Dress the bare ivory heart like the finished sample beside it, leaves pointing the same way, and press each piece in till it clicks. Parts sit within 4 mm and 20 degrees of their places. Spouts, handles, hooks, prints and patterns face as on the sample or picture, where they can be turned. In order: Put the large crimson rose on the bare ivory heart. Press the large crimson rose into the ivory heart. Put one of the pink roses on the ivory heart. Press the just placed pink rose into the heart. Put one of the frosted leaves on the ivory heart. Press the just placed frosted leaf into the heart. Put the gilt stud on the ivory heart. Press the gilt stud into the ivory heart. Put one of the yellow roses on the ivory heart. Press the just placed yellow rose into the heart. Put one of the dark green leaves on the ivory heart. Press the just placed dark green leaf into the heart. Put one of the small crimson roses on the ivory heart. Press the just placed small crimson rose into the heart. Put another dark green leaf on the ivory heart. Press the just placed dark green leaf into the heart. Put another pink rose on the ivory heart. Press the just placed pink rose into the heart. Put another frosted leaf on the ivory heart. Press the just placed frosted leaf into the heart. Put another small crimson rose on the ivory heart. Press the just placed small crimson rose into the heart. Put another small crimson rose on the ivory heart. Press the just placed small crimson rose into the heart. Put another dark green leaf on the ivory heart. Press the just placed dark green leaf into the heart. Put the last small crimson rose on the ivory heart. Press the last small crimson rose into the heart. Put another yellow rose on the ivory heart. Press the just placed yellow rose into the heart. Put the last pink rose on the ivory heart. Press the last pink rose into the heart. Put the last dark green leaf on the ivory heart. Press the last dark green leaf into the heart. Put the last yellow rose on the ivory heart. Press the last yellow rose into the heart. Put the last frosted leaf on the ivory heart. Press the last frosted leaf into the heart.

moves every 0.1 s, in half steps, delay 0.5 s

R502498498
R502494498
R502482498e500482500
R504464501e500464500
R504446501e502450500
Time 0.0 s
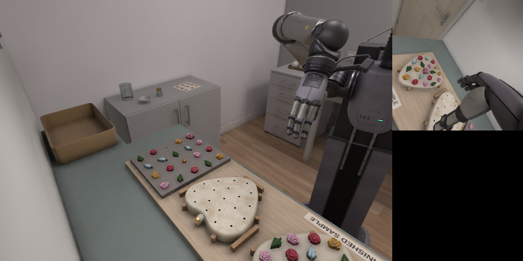C531 R562567363500600500439500421081t513490603i518589604m503590605r489590602e575527457

R504438501e502448500
R502442500e502448500
R502444498e500448500
R502446498e500448500
R502448498e500448500
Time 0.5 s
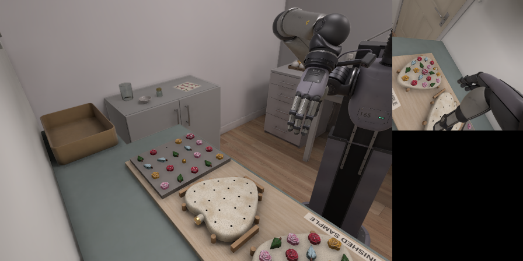C531 R562563363500600500439500421081t513490603i518589604m503590605r489590602e576525457

R502458498e498452500
R502474498e496466501
hold
hold
hold
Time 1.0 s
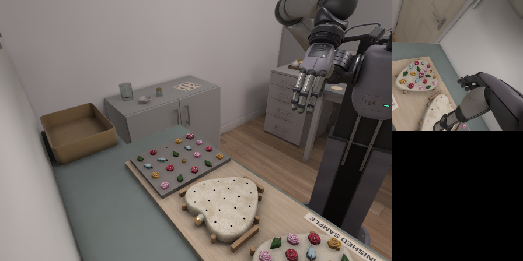C531 R562550363500600500439500421081t513490603i518589604m503590605r489590602e576513457

hold
hold
B505498496
B516493487
B528487477
R491504494 B539482469
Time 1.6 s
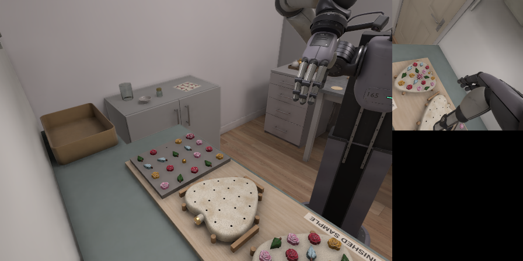C531 R561546363500600500439500421081t513490603i518589604m503590605r489590602e575507457

B548477462
B553474457
B554474455
B553475457
B549477460
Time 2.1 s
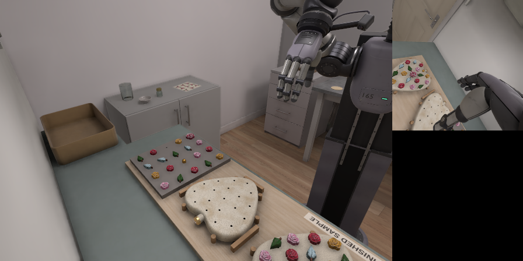C531 R551546364500600500435499424081t513490603i518589604m503590605r489590602e570507457

B541480466
B531485474
B519491484
hold
hold
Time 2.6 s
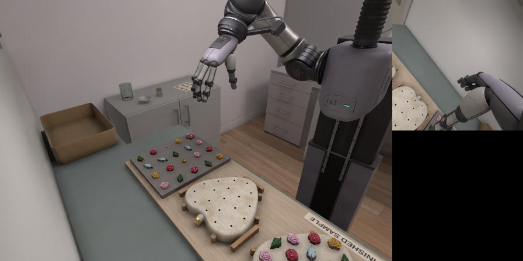C531 R508546371500600500424500435081t513490603i518589604m503590605r489590602e544507460

hold
hold
hold
hold
hold
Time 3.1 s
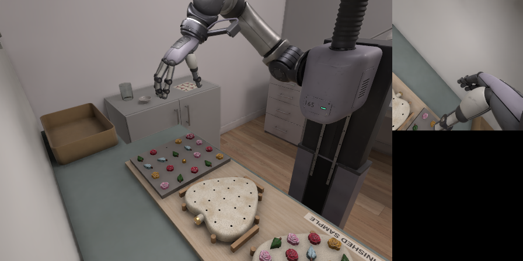C531 R491546376500600500419500441081t513490603i518589604m503590605r489590602e531506463

hold
E503501
E521509
E552523
E584537
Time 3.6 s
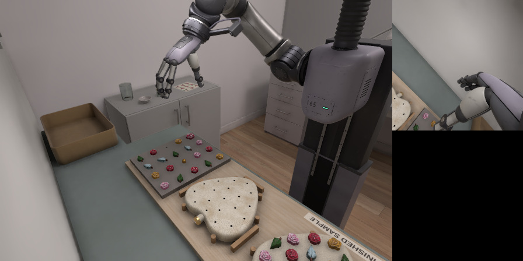C531 R491546376500600500420500441081t513490603i518589604m503590605r489590602e531507463

E606546
E608547
E590539
E557524
hold
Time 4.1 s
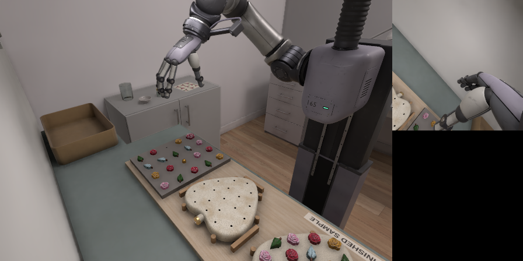C531 R492546376500600500420500441081t513490603i518589604m503590605r489590602e531507463

hold
hold
hold
hold
hold
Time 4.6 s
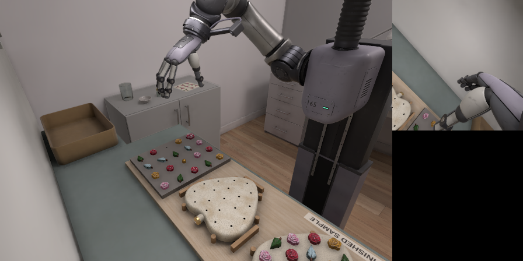C531 R492546376500600500420500441081t513490603i518589604m503590605r489590602e531507463

hold
Rr500499500
Ri501500500m501500500r500483501
Ri502500500r501456489
Rm502500500r502447464
Rr502463455
Rr501486465
hold
Rr500500495
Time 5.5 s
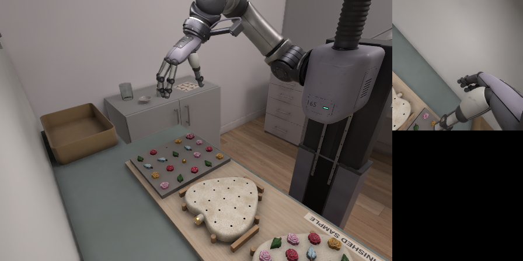C531 R492546376500600500420500441081t513490603i518589604m504590605r489580603e531507463

hold
R503504499501498498500
R506514501505492496500e500500500
R510528506509486494500e502500501
R514544511512476488500e503498502
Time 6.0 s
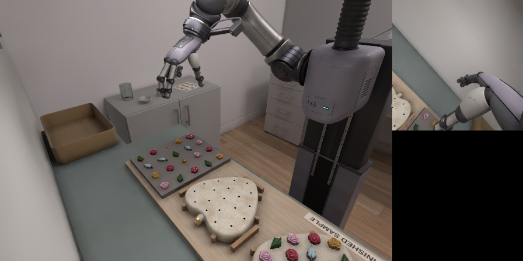C531 R492546376500600500420500441081t513489603i520589604m505590605r491534557e531507463

R518558516512468484500e502498504
R520570521512462480500e502498504
R522578525511458478500e502498504
R521582531506456478500e502498504
R517582534499456478500e503498507
R511580540493460481500e505498508
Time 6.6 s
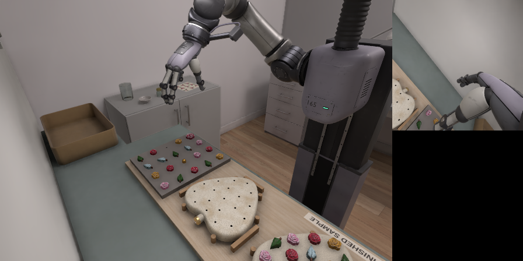C531 R493551377504600504424506435081t513489603i520589604m505590605r491534556e531507463

R500576542487466487500e506498509
R491570546481474493500e505496510
R481564550479482499500e505496510
R471560555480488506500e505496510
R464556560483496513500e508496510
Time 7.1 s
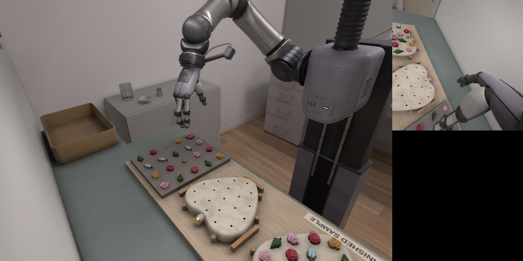C531 R497568384517598514450521416081t513489603i520589604m505590605r491534556e532506464

R456550565489502519500e508496510
R457546567492506521500e508496510
R458540568496508521500e506496509
R463534564500510519500e506496509
R471526555504510516500e506498506
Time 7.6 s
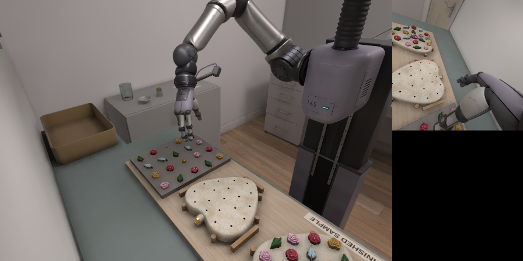C531 R495583394520598505468511406081t513489603i520589604m505590605r491534556e533506466

R480520544504508512500e504498505
R488512528505504508500
hold
hold
hold
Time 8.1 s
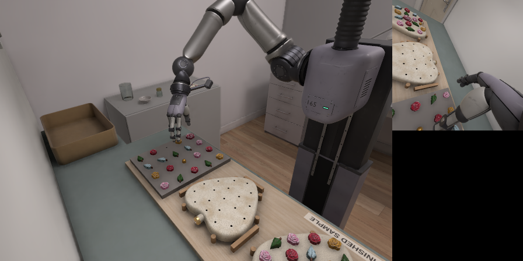C531 R485593408506600498464500407081t513489603i520589604m505590605r491534556e534505469

R503498499
hold
R502500501t500504501i500494501m500496500
R504506509499492502500t500512501i500485501m500488500
R505514522499480502500t500511501m500488500
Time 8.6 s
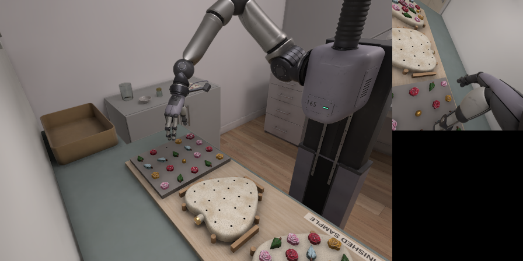C531 R481596414500600500460500408081t513489603i520589604m505590605r491534556e535505469

R508526545500468500500t500513500i500489500m500488500
R510538565500460500500t500511500i500496500m500488500
R513552583500456500500t500505500i500495500m500495500
R514560595500454500500t500505500i500496500m500495500
R517564602500454500500t500504500i500498500m500499500r500500499
R518566605500454500500t500509500i500498500m500497500r500500498
R518566605501454498500t500501500m500499500r500500499e488552535
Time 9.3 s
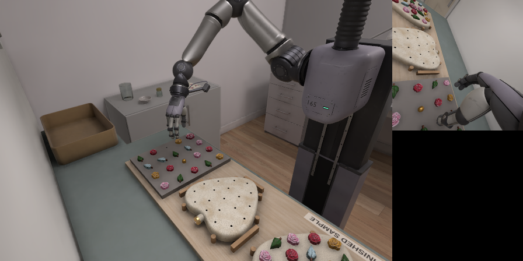C531 R482599418500600500469500405062t513502605i520574605m505577605r491534556e533508473

R516566604503454499500t500506499i500495499m500495499r500500499e486546519
R514558595502454501500t500497500i500499500m500499500r500500501e484544514
R513550586500454500500
R512538566500460500500
R509530547502468501500i500501500
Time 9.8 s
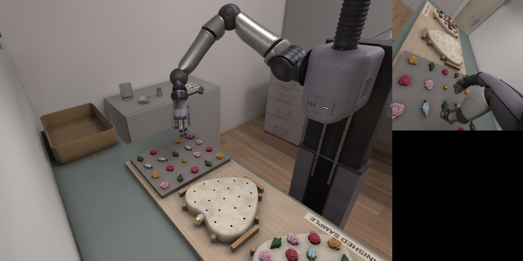C531 R485611438500600499503499400046t513511605i520569605m505570605r491534555e531520488

R504518524502480501500
hold
hold
hold
hold
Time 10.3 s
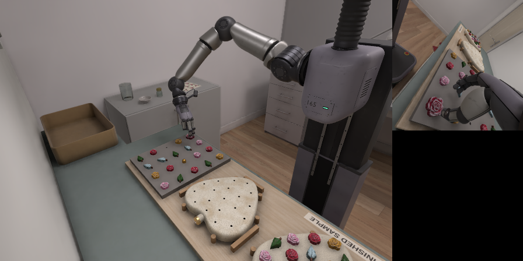C531 R487624459500600499537499407044t513511605i520567605m505567605r491534555e529530492

hold
R503496499
R504496498
hold
R502498497
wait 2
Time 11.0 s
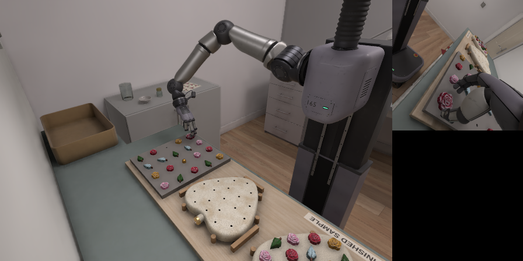C531 R488626462500600500545500411045t513511605i520568605m505568605r491534555e528533493

hold
R500512500
R499524502
R499528502
R500522500t500504500i500496500m500496500
R501512498t500505500i500495500m500495500
R502506497t500505500i500495500m500495500
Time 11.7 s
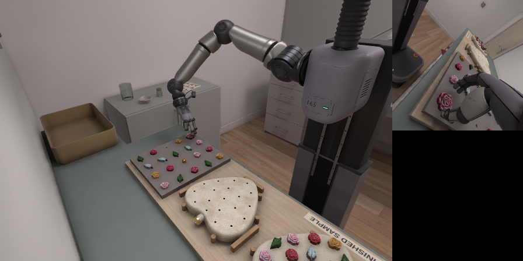C531 R488626462500600500545500410045t513511605i520568605m505568605r491534555e528532493

Rt500505500i500495500m500495500
Rt500504500i500495500m500496500
Rt500504500
Rt500504499i500499500m500498499
R500492500t500510498i500497499m500495498r500500498
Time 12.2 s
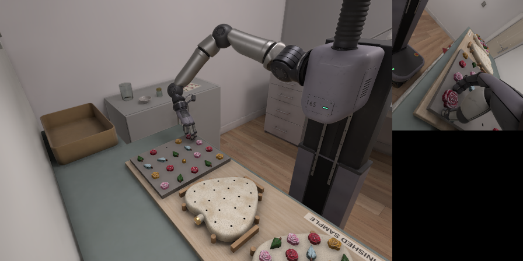C531 R488631462500600500545500411039t513513605i520565605m505565605r491534555e526536493

R500484500500498500500t501514497i499495499m500493498
R501472498500494500500r500500497
R503464495500490500500t501514497i499493499m500491498
R507456485500484500500r500500498
R512452470500480500500r500500498
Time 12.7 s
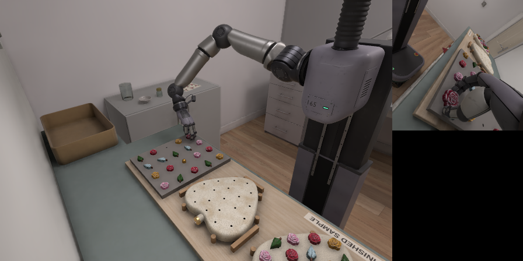C531 R488631462500600500545500410032t513516605i520560605m505561606r491534555e526536493

R518456443500478500500r500500498
R525462417500478500500
R532472393500478500500t500514497r500501498
R536482379500476500500
R541492371500476500500
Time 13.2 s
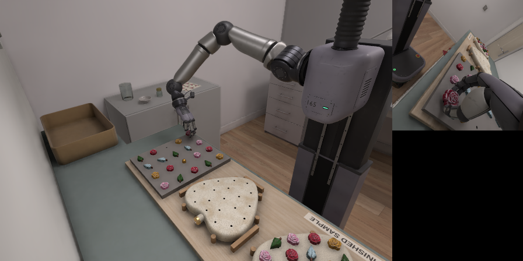C531 R488626461500600500549500413030t513517604i519559605m505561605r491534552e527533492

R541496368500476500500t500513497i500495498r500501498
R542498366500478500500
R542498366498478499500i500495499m500492498e471494410
R542500366498478499500t501514497i499495499r500501499
R542500366498478499500
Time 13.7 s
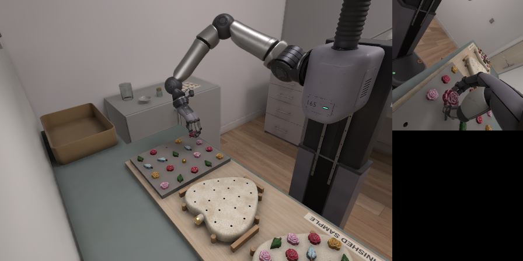C531 R493618443500600500563500423030t513517604i520559605m505561605r491535549e525526485

R541498368500478500500i499494499m499491497
R541498368500478500500
R541498368499476502500
R542498369497476501500
R539498379497476501500
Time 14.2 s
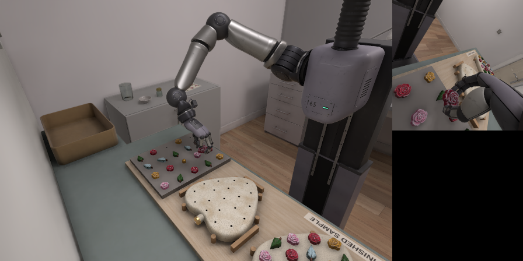C531 R502618415500600500576500435030t513517604i520559605m506561606r491536547e519524466

R535500393498478499500
R527504418498482499500
R521510443500484500500
R513508468
hold
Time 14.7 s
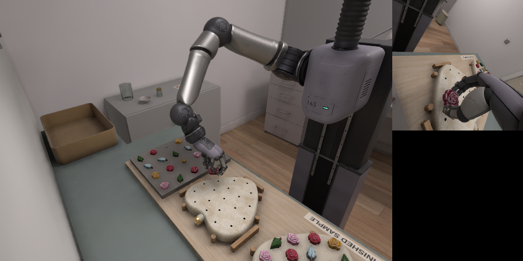C531 R510618386500600501586500449030t513517604i520559605m505560605r491536547e517527443

hold
hold
hold
hold
hold
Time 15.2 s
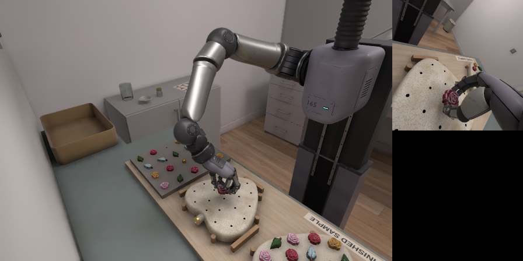C531 R515619369500600501592500462030t513517604i520559605m505560605r491536547e518532428

R503498502
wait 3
R504510498
R505520496
R505522496
R502518497
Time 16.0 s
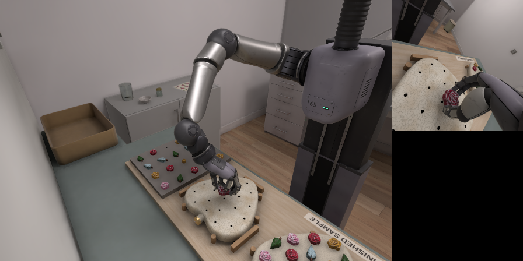C531 R515620368500600500593500462030t513517604i520559605m505560605r491536547e518532428

R503516499
R503514499
R503510499
Rt500514497
hold
hold
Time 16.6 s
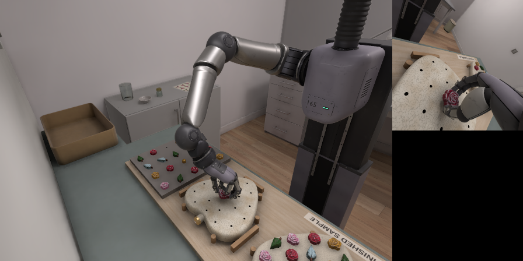C531 R516623368500600500593500462030t513517604i520559605m505560605r491536547e518535427

hold
hold
hold
hold
hold
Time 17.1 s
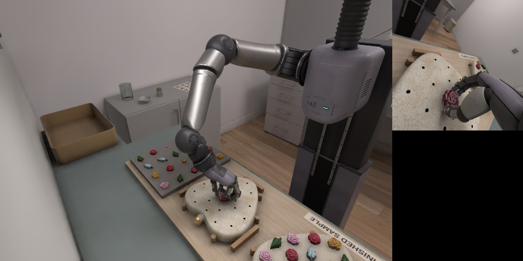C531 R516625368500600500593500462030t513517604i520558605m505560605r491536547e518536426

R505502499t500507499i499497499m500496499
R505506499t501500500i500500501m500499500
R504506500t500499500i500502500m500502500
R503500499t500498500i500503500m500503500
R503484499i500503500m500503500
R504470498498500499500t500499500
R511466497495500492500
R520472494493500484500i500502500m500501500r500499503
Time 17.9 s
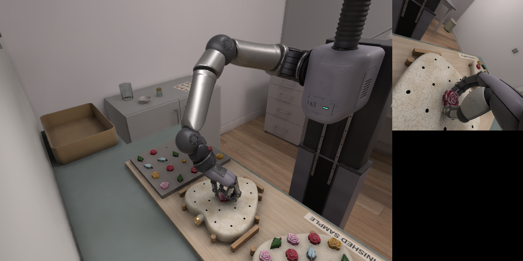C531 R516626368500600500593500462031t513516605i520558605m505560605r491536547e518536426

R527484491491500480500t500501500r500499504
R530494490491500480500r500499504
R522502490494500487500i500501500r500499505
R513510494
R507514497r500499504
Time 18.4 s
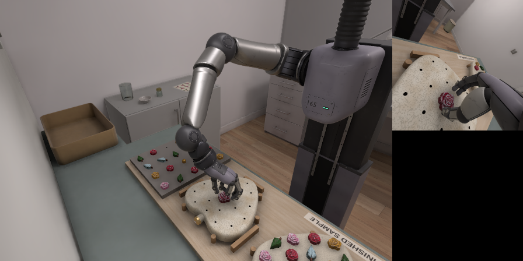C531 R517623368502600499593498462036t513514605i520562606m505564605r491536547e518535427

R504518500
R503522502
R502526501
R503526499501500498500
Rt499499501
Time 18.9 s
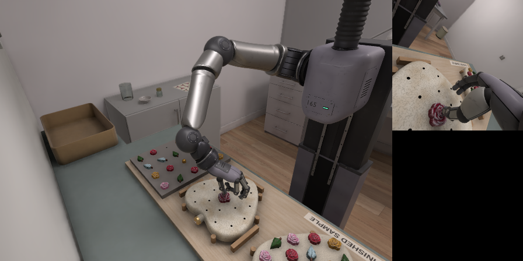C531 R521621366513599494592486463037t513515605i520564606m505564605r491534553e516538429

R504526500
Rt499498501
hold
R503522499501500498500t500501501i500497500m501497500
R505510499507500511500t500502500m500498499e510482487
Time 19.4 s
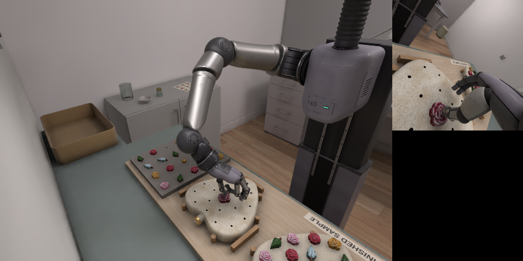C531 R521622366512599494592487462036t513515604i520564606m505564605r491534555e516539428

R507494500511498523500t500507499i500495499m500496499r500500498e522454483
R504486509509494520500t501513498i499493498m500493498
R494480525504488512500t501513498i499493499r500500497
R482484552501480503500t500496501i500503501m500501501r500500501
R471492574500474500500i501505501r500500502
R463498592500472500500
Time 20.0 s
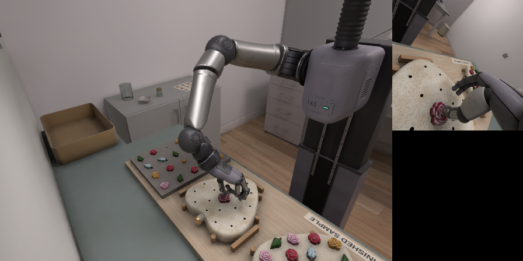C531 R521623366507600497592492462033t512516604i520561606m505562605r491534555e517537427

R458500603500472500500
R457500612502472501500m500501500
R455498616502472501500
R455498616502472501500e494490555
R454500615500472500500
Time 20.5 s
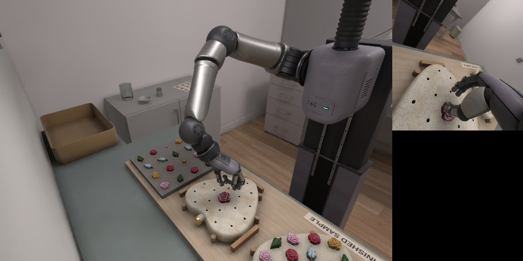C531 R518620375500600500597500474027t513520604i520560605m505560605r491534555e518531430

R454504615501470498500
R455508613501470498500
R460514604502472501500
R464520593502472501500
R473524570502476501500
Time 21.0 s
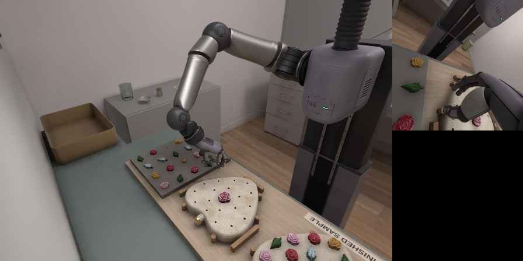C531 R507620400500600499600500495031t513518604i520561605m505561605r491534555e516529443

R481524550502480501500
R491516527502488501500
hold
R501500503500498500500
hold
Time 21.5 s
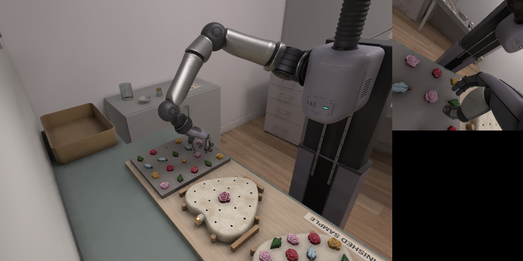C531 R498623423500600499599500516031t513518604i520561605m505561605r491534555e515530454

hold
R502514497
R502526497
R502528497
R502522497t500504500i500496500m500496500
R501512498t500505500i500495500m500495500
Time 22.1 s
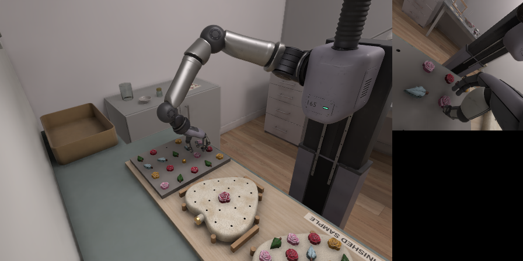C531 R496626428500600500597500524031t513518604i520561605m505561605r491534555e514532455

R503506499m500495500
Rt500504500i500495500m500495500
Rt500504500i500495500m500495500
Rt499500500i499500500m500499500
Rt500505499i499499499m500499499r500500499
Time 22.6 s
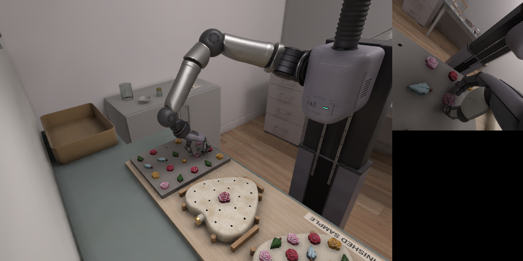C531 R496630427500600500597500523030t513518604i520560605m505561605r491534555e513535454

Rt501511497i499496498m500497498r500500497
Rt501514496i499494498m500495497
R503500499m500495498
Rt501513496i499494498m500494498r500500498
Rr500500498
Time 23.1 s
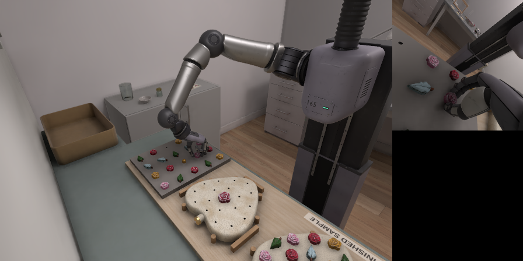C531 R496631427500600500597500523020t513522605i520554606m505554606r491534555e513536453

R503498499r500500498
R503492499i500494499r500500498
R503484499
R503472499500510500500r500501498
R503462499500520500500
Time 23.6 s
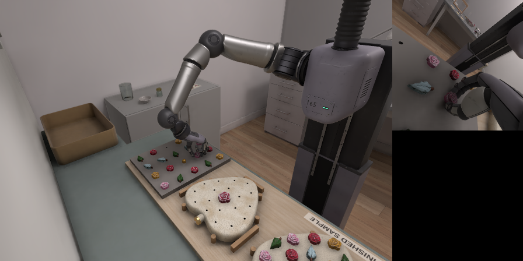C531 R496631427500600500597500523018t513524604i519554605m505554604r491534552e513536453

R503454495500532500500
R505454491500542500500r500501498
R506458483500546500500
R507464474500548500500
R509472466500548500500
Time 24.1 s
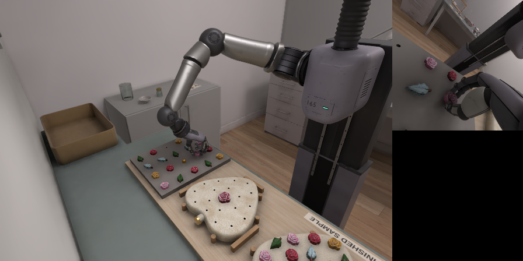C531 R496628427500600500598500521017t513524604i520554605m505554605r491535549e513535454

R510480461500548500500
R511490460500548500500
R512496458500548500500
R512498458500548500500
R512498458500548500500
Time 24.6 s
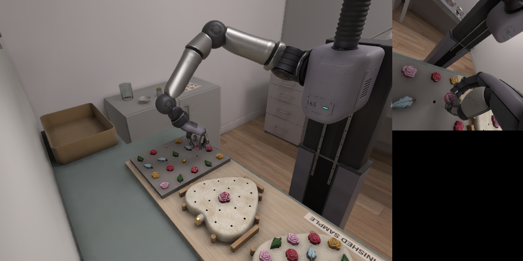C531 R497620424500600500599500489017t513524604i520554605m505554605r491536547e515530460

R512498458500548500500
R512498458500548500500
R510498457500550500500
R512498458500548500500
R512498458500548500500
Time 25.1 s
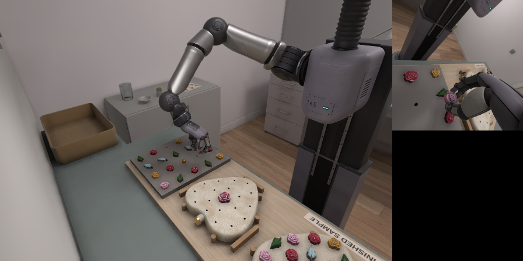C531 R498618415500600500589500454017t513524604i520554605m505554605r491536547e517527462

R512498458499548502500
R512498458499548502500
R512498458500548500500e508482491
R512498458500548500500e507482485
R509498459500548500500e507484485
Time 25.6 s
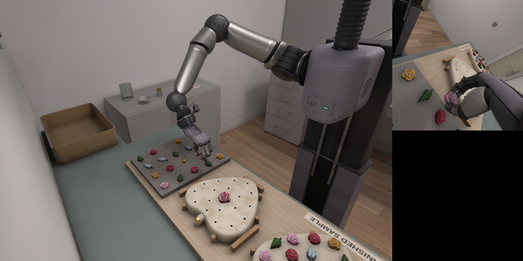C531 R501618406500600501566500425017t513524604i520554605m505554605r491536547e518525463

R511500460500548500500e505486484
R512500458500548500500e506488483
R512498458499548502500e506488478
R512498458499548502500
R512498458499548502500
